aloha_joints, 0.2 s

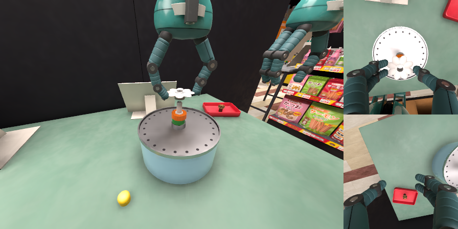R joints 71 87 -49 115 96 -92 -43, 417 -331 195, 0 0 -100, 0 100 0, 62, tips 0 -40 146, 12 39 147, -12 39 147. L joints 106 25 -74 90 -87 89 -3, 417 -77 179, 0 0 -100, 0 -100 0, 52, tips 0 35 145, 12 -34 146, -12 -34 146. Torso joints 461. Base. Head -11 30. Camera 196 -17 252, 85 -16 -50, -19 -98 0
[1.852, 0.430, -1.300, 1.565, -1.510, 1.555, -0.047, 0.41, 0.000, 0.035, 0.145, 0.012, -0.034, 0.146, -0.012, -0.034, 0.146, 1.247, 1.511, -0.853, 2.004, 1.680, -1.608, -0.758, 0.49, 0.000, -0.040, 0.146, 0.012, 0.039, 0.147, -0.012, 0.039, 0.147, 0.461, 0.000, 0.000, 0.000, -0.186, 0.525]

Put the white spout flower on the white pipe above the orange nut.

[1.828, 0.428, -1.313, 1.571, -1.532, 1.530, -0.047, 0.30, 0.000, 0.029, 0.144, 0.012, -0.030, 0.146, -0.012, -0.030, 0.146, 1.247, 1.510, -0.853, 2.004, 1.680, -1.608, -0.758, 0.50, 0.000, -0.040, 0.146, 0.012, 0.039, 0.147, -0.012, 0.040, 0.147, 0.461, 0.000, 0.000, 0.000, -0.184, 0.524]
